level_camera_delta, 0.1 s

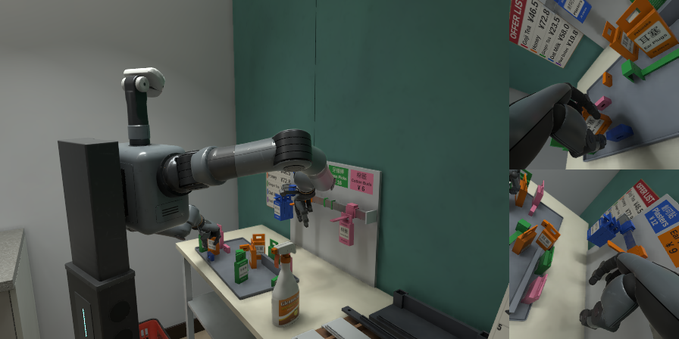R 178 435 1257, 18 98 1, -7 0 100, 27, tips 17 16 123, 26 77 125, 6 44 74, -13 40 66. L -204 589 1422, -12 94 32, -71 14 -69, 14, tips 17 -25 124, 25 -68 125, 6 -44 75, -13 -40 67. Base. Camera 667, 0 18 98, 100 2 0

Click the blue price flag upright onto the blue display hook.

R500500500500500500499t500500500i500500500m500500500r500500499 L500503500500500500499t500500500i500500500m500500501r500500501 B500500500
